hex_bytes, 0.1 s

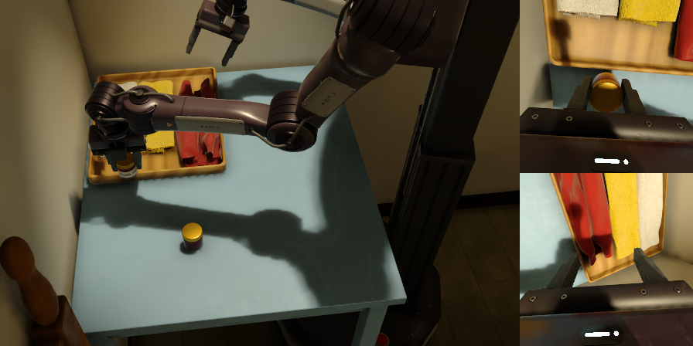R -122 848 1114, -42 91 -5, -91 -42 -1, 78. L -295 961 866, -1 99 14, 99 -1 12, 42. Base. Camera 1039, 0 75 66, 100 0 0

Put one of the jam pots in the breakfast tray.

8008008008008008004998847CF822800800800A3D800800800
